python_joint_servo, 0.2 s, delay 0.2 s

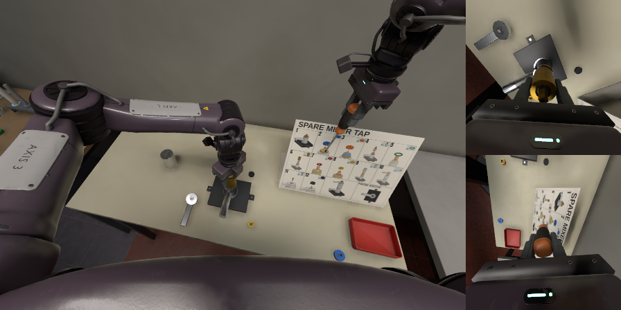R joints 144 42 -145 97 -73 35 -140, 500 -324 382, 0 0 -100, 100 2 0, 29. L joints 87 13 -107 91 -72 -3 35, 439 8 143, 0 0 -100, 73 -68 0, 46. Torso joints 855. Base. Head 0 55. Camera 129 -3 735, 57 0 -82, 0 -100 0
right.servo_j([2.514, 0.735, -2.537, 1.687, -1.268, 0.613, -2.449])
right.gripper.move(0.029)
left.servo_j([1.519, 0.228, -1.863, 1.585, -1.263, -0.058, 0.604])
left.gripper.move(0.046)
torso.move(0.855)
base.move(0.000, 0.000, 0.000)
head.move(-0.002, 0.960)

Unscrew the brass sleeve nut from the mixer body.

right.servo_j([2.513, 0.734, -2.536, 1.688, -1.267, 0.611, -2.447])
right.gripper.move(0.000)
left.servo_j([1.509, 0.234, -1.857, 1.584, -1.267, -0.067, 1.472])
left.gripper.move(0.036)
torso.move(0.857)
